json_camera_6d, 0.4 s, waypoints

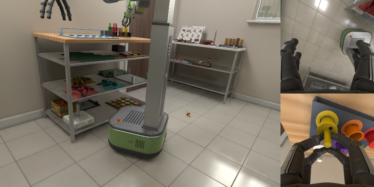R -171 -757 1979, -36 80 48, -51 27 -82, 8, tips 18 -11 146, 18 13 146, -18 4 143, -18 -6 144. L -413 -380 879, -7 94 34, 29 -31 91, 126, tips 18 74 147, 18 -74 147, -18 -74 147, -18 74 147. Base. Camera 962, 7 -94 -34
{"right": {"position": [-0.171, -0.757, 1.979], "rotation": [0.780, 0.542, -0.312, -0.511, 0.266, -0.817], "gripper": 0.008, "thumb": [0.018, -0.011, 0.146], "index": [0.018, 0.013, 0.146], "middle": [-0.018, 0.004, 0.143], "ring": [-0.018, -0.006, 0.144]}, "left": {"position": [-0.413, -0.380, 0.879], "rotation": [-0.955, -0.161, 0.249, 0.289, -0.312, 0.905], "gripper": 0.126, "thumb": [0.018, 0.074, 0.147], "index": [0.018, -0.074, 0.147], "middle": [-0.018, -0.074, 0.147], "ring": [-0.018, 0.074, 0.147]}, "base": [0.000, 0.000, 0.000]}

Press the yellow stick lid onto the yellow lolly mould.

{"right": {"position": [-0.172, -0.738, 1.983], "rotation": [0.781, 0.541, -0.314, -0.512, 0.265, -0.817], "gripper": 0.000, "thumb": [0.019, 0.008, 0.137], "index": [0.018, -0.012, 0.134], "middle": [-0.018, -0.013, 0.134], "ring": [-0.018, 0.012, 0.134]}, "left": {"position": [-0.413, -0.379, 0.878], "rotation": [-0.955, -0.162, 0.249, 0.289, -0.312, 0.905], "gripper": 0.126, "thumb": [0.018, 0.074, 0.147], "index": [0.018, -0.074, 0.147], "middle": [-0.018, -0.074, 0.147], "ring": [-0.018, 0.074, 0.147]}, "base": [0.000, 0.000, 0.000]}
